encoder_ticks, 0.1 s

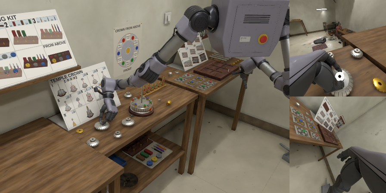R joints -34 8 138 149 63 -155, 308 -282 187, 12 -38 -92, 92 -30 25, 96, tips 15 -12 123, 26 105 124, 5 106 125, -16 106 122, -40 102 103. L joints 6 34 47 20 -99 -159, 171 649 41, -21 45 -87, 84 53 8, 13, tips 13 -23 125, 21 -59 127, 5 -44 71, -11 -40 63, -27 -38 56. Torso joints 660. Base. Camera -1170 741 888, 87 -21 -45, -21 -98 5
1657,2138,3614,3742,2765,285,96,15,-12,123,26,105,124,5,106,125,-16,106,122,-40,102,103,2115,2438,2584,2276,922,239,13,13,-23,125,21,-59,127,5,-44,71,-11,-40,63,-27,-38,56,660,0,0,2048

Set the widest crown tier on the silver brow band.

1656,2134,3614,3741,2763,282,96,15,-12,123,26,105,124,5,106,125,-16,106,122,-40,102,103,2070,2470,2687,2359,874,309,0,17,-52,116,19,-32,114,5,-44,69,-11,-40,60,-27,-38,55,660,0,0,2048
